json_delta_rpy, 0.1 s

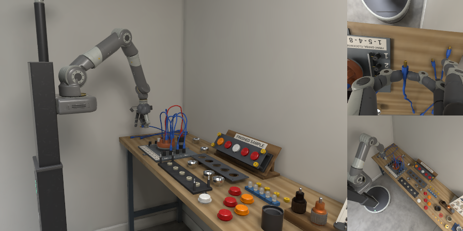R 567 203 115, 5 3 -100, 5 100 3, 7, tips 0 -17 156, 30 99 175, 0 14 158, -30 95 176. Base. Camera -228 -1531 558, 50 84 -18, 86 -51 1

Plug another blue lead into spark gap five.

{"arm": {"position": {"x": -1.8, "y": -24.9, "z": 5.7}, "rotation": {"roll": 1.1, "pitch": -0.7, "yaw": 1.0}, "grip": 0.00}}
